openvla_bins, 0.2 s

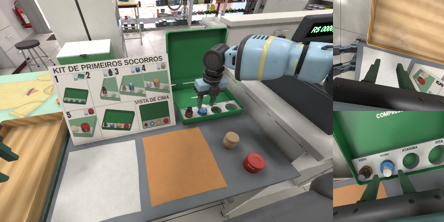R 167 -29 615, 1 70 71, 97 -18 16, 46. L -368 128 326, 0 71 71, -27 -68 68, 40. Base. Head -15 45. Camera 1301, 0 -71 -71

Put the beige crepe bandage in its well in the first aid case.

140 138 103 128 128 128 162 128 128 128 128 128 128 93 128 128 128 128 128
